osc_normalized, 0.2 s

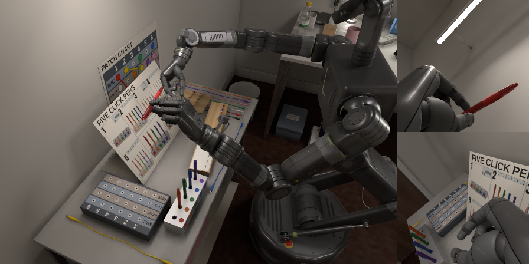R 629 92 1058, -44 72 -53, 89 42 -17, 4, tips 15 33 124, 16 61 125, 6 43 75, -10 40 66, -21 39 60. L 633 343 1205, 99 -12 0, -1 -5 -100, 0, tips 15 -37 125, 16 -56 126, 6 -44 67, -10 -42 59, -22 -41 53. Base. Camera 441 916 1695, 10 -71 -70, -99 -14 0

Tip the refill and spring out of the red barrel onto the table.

[0.000, 0.000, 0.000, 0.000, 0.000, 0.000, 0.91, 0.000, 0.000, 0.000, 0.000, 0.000, 0.000, 0.000, 0.000, 0.000, 0.000, 0.000, 0.000, 0.000, 0.000, 0.000, -0.017, 0.004, 0.026, -0.007, -0.030, 0.000, 1.00, 0.000, 0.000, 0.000, 0.000, 0.000, 0.000, 0.000, 0.000, 0.000, 0.000, 0.000, 0.000, 0.000, 0.000, 0.000, 0.000, 0.000, 0.000]
